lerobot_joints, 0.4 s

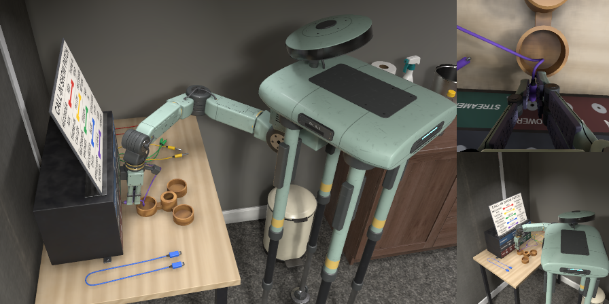R joints -16 95 -84 98 -91 90 -129, 465 503 54, 6 12 -99, -89 46 0, 11. Torso joints 610. Base. Camera -558 1023 1154, 57 -54 -62, -67 -74 3
{"j1.pos": -15.8, "j2.pos": 94.6, "j3.pos": -84.1, "j4.pos": 97.6, "j5.pos": -90.8, "j6.pos": 90.3, "j7.pos": -129.3, "grip.pos": 9, "t1.pos": 610.2, "forward.pos": 0.0, "left.pos": 0.0, "turn_left.pos": 0.0}

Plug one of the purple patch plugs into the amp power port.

{"j1.pos": -16.7, "j2.pos": 94.6, "j3.pos": -84.2, "j4.pos": 95.5, "j5.pos": -91.4, "j6.pos": 89.8, "j7.pos": -130.5, "grip.pos": 0, "t1.pos": 610.1, "forward.pos": 0.0, "left.pos": 0.1, "turn_left.pos": 0.0}
